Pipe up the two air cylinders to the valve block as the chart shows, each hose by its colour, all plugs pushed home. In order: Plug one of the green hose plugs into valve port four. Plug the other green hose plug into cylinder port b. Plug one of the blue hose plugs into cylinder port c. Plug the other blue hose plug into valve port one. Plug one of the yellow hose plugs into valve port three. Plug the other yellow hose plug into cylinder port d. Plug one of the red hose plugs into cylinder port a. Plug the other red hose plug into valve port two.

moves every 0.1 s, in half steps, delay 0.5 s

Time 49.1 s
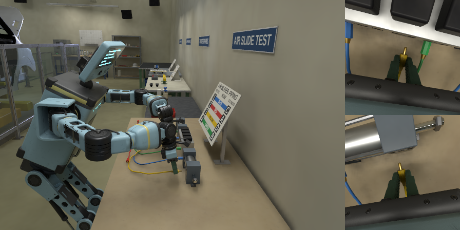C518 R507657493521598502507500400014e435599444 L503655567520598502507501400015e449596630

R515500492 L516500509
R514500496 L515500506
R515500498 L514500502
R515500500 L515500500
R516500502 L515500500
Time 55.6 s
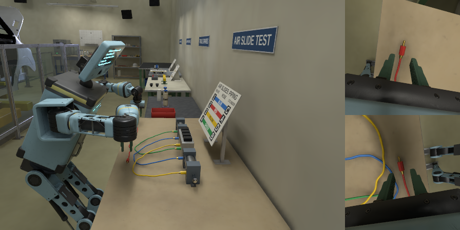C518 R441653539501598480400500493034e453594474 L432652700499598520600500506035e358596710

R506540493500502500500 L500540506
R507546491 L498546508
R505544491 L497544510
R502532494 L500532508
R501520496501500498466 L501520504501500498466
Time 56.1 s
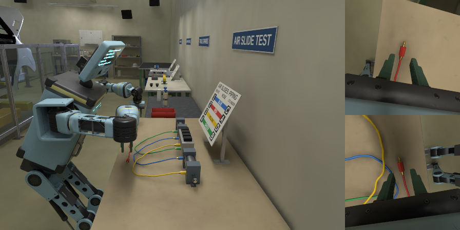C518 R441655538501598479400500493034e453595474 L432654701499598520600500506035e358596710

R501510498 L500510500
R500504500500500500500 L500504500500500500500
R500502500
hold
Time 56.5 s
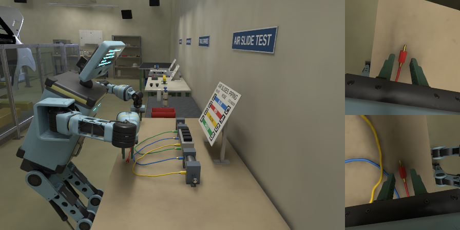C518 R442663537501598479400500494034e453600472 L431662702498598521600501507035e359597710

hold
hold
hold
R506492502 L504492499
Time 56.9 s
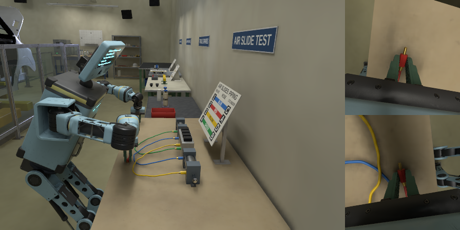C518 R442667536502598479400500494015e452602472 L432666703499598521600500507015e360597710

R511480505 L511480497
R524460509500494500500e504466507 L527460493500506500500
R538446513500484500500 L540444491500516500500
R555436518500474500500 L557434489500526500500
R565434521500466500500 L568434486500532500500
R572438525500462500500 L575438484500536500500
R572448525499462498500 L576446482500538500500e566484494
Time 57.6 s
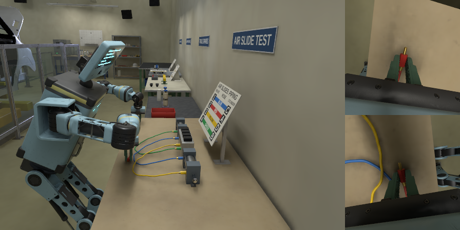C518 R443665537502598479400500494014e452601472 L433664703498598521600500507015e361597710

R573456529499462498500 L577454478500538500500e567480492
R572462531501464498500 L576462474500538500500e566480488
R570472532500462500500 L573472471500538500500e563484485
R569472536501462498500 L572476467500538500500
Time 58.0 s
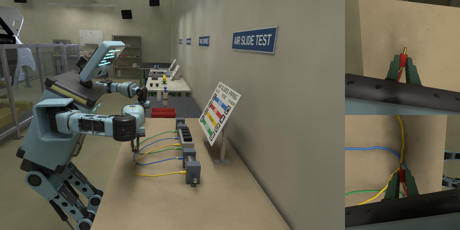C518 R454652540505598480403500476014e453592474 L444650700502598521599500490015e369596710

R563482541501462498500 L569484464500536500500
R558488544500462500500 L564488458498536499500
R553494546500462500500 L559494454499538498500
R548498549501462498500 L556500451501538498500
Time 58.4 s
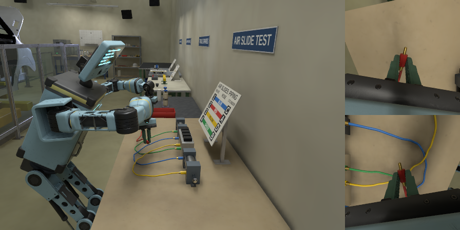C518 R470642546510598482413500450014e455587480 L461640696507598520592501462015e384592708

R541506551501462498500 L548504447500536500500
R539510553501462498500 L545508444498538499500
R533516551501462498500 L539514445498538499500e535494479
R527518551501462498500 L535520443500538500500e533496478
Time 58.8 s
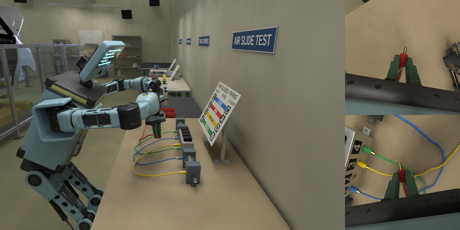C518 R484638555514598486431500428014e456585488 L476636688512598516578501438015e397590704

R523524550501462498500 L528524446500536500500
R520530547500464500500 L523532448500536500500
R515538544500464500500 L519538456498538499500
R512540537501464498500 L517542461498536499500
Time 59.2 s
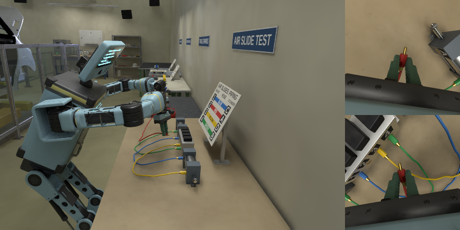C518 R494639566518598491454500411014e457586499 L487637677517598512558500418015e407589699

R509544527501468498500 L513544470500532500500
R508540517500474500500 L510540480500526500500
R505534510500486500500 L507534490500514500500
R505526505 L504526495
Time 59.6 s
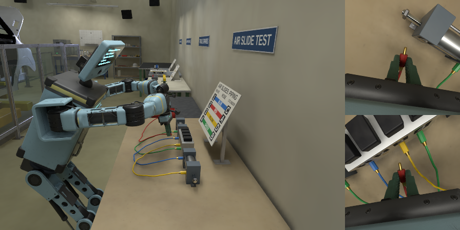C518 R499644577520598496480500402014e457589508 L493642665519598507533501405015e414590695

R502516501 L501514498
R501504498500500500500 L500504500
hold
hold
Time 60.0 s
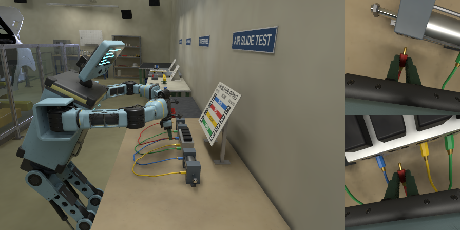C518 R501653583520598501504500400014e457594513 L497651659520598502509500400015e417594692

R500500500
hold
L500500500
R506500493 L505500505
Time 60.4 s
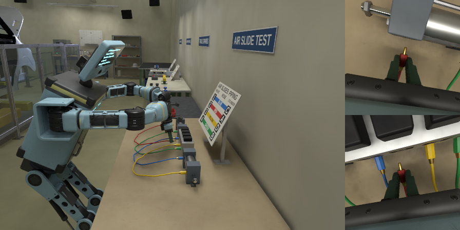C518 R502657583521598501506500400014e457596513 L497655658520598502507501400015e418595692

R514500487499498502500 L511500513
R518502487 L513500512499502498500
R517502490 L512500508
R516500496 L513500506
R515498500 L514498502
R516500501 L514500502
R516500501 L515500500
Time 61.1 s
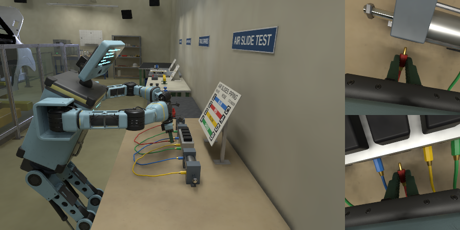C518 R503657582520598501507500400014e457596513 L498655659520598502507500400015e418595692

R516500502 L516500501
R522500502 L523500500
R527500501 L527500501
R527500501 L527500501
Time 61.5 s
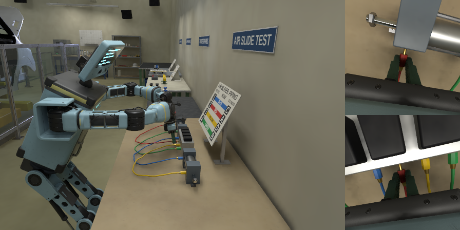C518 R506657581520598501507500400014e457597514 L501655661521598501506500400015e419596691

R532502503 L531502501
R534502504 L535502502
R529502502 L529500500
hold
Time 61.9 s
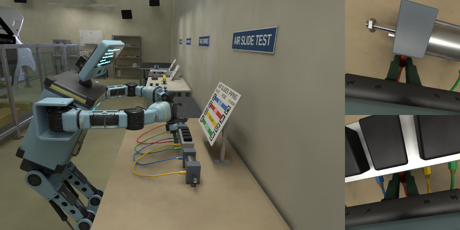C518 R509657581519598501507500400014e456597517 L504655661521598501506500400015e422596689

hold
R518500503 L516500501
R508500502 L506500500
R504500501 L504500501
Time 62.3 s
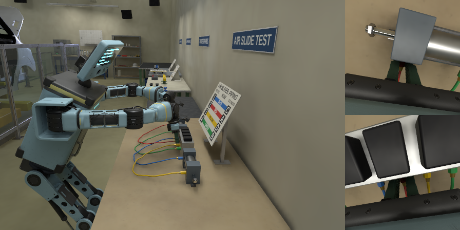C518 R511657581517599500507499400014e455598520 L505655661519598501506500400015e424596686

R502500501501500496520 L502500501499500498520
hold
L504500499501500498500
hold
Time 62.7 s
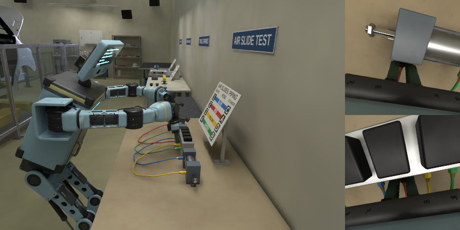C518 R511657581517598500507499400014e456597520 L505655661519598502506500400015e424596686

R500498500 L498498499
R498490499 L498490501
R496478501 L496478501
R490460499 L490460499
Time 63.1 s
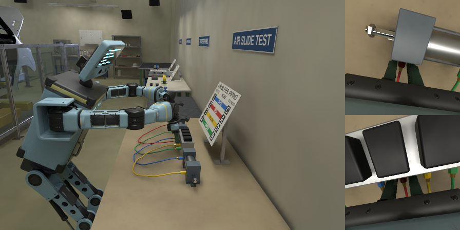C518 R511657581519598501507500400031e456597518 L506655661520598501507500400029e423596688

R482442497500500500509 L483444501500500500509
R472428490 L471426506e480466517
R461418483499500502522 L459418511499500502516e471460523
R448422477499500504500 L448422516499500504500
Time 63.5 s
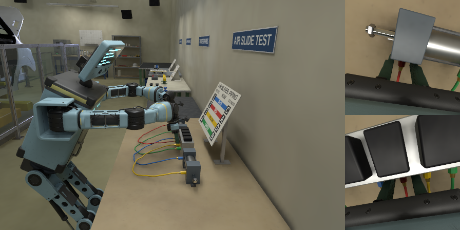C518 R511656581519598501507500400034e456597517 L505654661521598502507500400035e422596688

R442428471497500503510 L441428523499500504510
R446444472 L443442523
R455454477499500504503 L453454520501500502503
R468468482 L467470513
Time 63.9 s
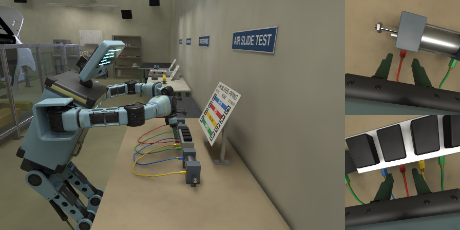C518 R507644580520598501507500400043e457590513 L502643662521598501507500400044e419591691

R481482488 L481480507
R491492495
R498498499 L498498501
hold
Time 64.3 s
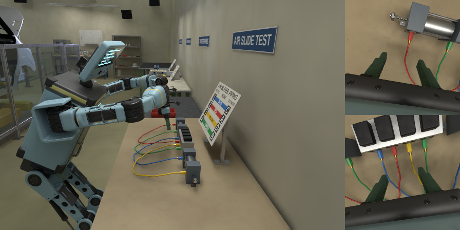C518 R496629575518598500507499400067e457582504 L490627666520598501507499400067e410585697

hold
hold
hold
hold
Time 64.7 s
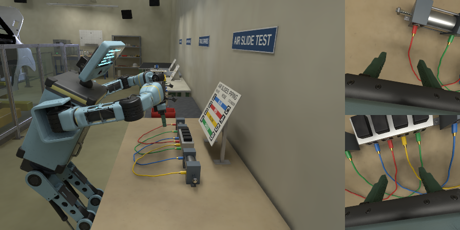C518 R491624572517599500507499400070e456579500 L485622667519598501507500400070e407584699

hold
hold
hold
hold
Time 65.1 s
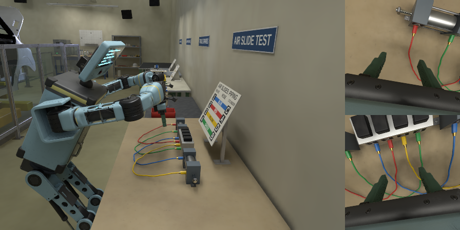C518 R491624572517599500507499400070e456579500 L485622667519598501507500400070e406584699

hold
hold
hold
hold
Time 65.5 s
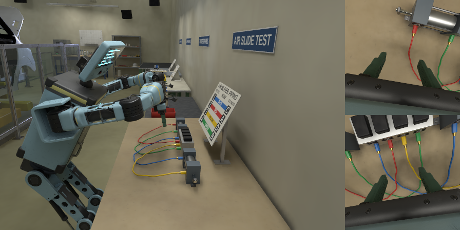C518 R491624572517599500507499400070e456580500 L485623667519598501507500400070e407584699

done
